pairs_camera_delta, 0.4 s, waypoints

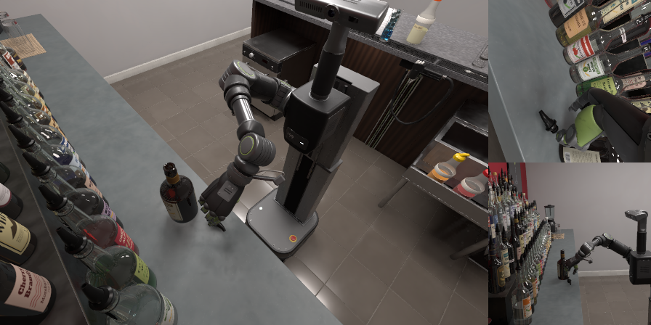R -71 136 629, -33 46 83, -49 66 -56, 28, tips 16 21 113, 17 80 113, 6 50 71, -12 46 64, -26 44 58. Camera 650, 3 -63 -77

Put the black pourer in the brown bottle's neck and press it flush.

position x=-5 y=+14 z=+18 rotation rx=-0.5 ry=-0.4 rz=-0.4 grip=-15 thumb thumb_x=+1 thumb_y=+8 thumb_z=-1 index index_x=+0 index_y=-6 index_z=+0 middle middle_x=+0 middle_y=-1 middle_z=+0 ring ring_x=+0 ring_y=+0 ring_z=+0 little little_x=+0 little_y=+0 little_z=+0
